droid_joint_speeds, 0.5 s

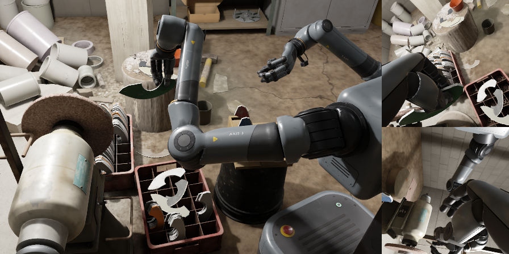R joints 35 38 -21 113 116 -71 -114, 494 32 647, 36 83 -44, -87 47 17, 31, tips 17 23 124, 26 70 125, 6 71 125, -13 40 66. L joints 41 60 -17 101 59 -95 22, 610 340 640, -19 9 -98, -97 12 20, 0, tips 16 -38 123, 24 -52 125, 6 -55 124, -13 -48 121. Torso joints 232. Base. Camera -305 760 1302, 66 -38 -65, -48 -88 2

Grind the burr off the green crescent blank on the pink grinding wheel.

[0.08, -0.42, -0.06, -0.40, 0.07, -0.13, -0.85, 0.68, 0.000, 0.000, 0.000, 0.000, 0.000, 0.000, 0.000, 0.000, 0.000, 0.000, 0.000, 0.000, -0.13, -0.10, 0.40, -0.03, 0.42, -0.04, 0.25, 1.00, 0.000, 0.000, 0.000, 0.000, 0.000, 0.000, 0.000, 0.000, 0.000, 0.000, 0.000, 0.000, 0.000, 0.000, 0.000, 0.000]
